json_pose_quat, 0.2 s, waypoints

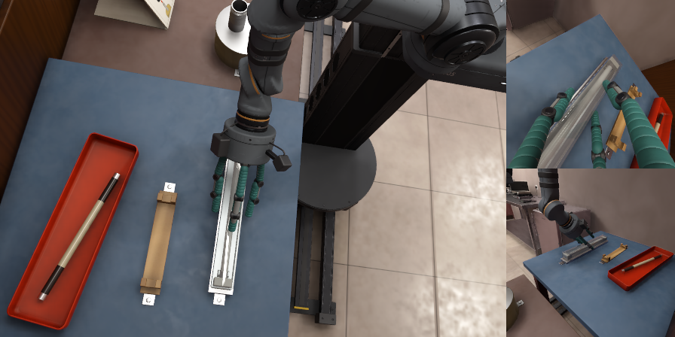R 444 -401 897, 69 -2 -72, 72 0 69, 68. Camera 661 -477 1754, -35 12 -93, -9 98 16
{"arm": {"position": [0.444, -0.401, 0.897], "rotation": [0.269, 0.659, 0.653, 0.259], "gripper": 0.068}}

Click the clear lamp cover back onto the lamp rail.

{"arm": {"position": [0.444, -0.402, 0.913], "rotation": [0.266, 0.660, 0.653, 0.259], "gripper": 0.108}}
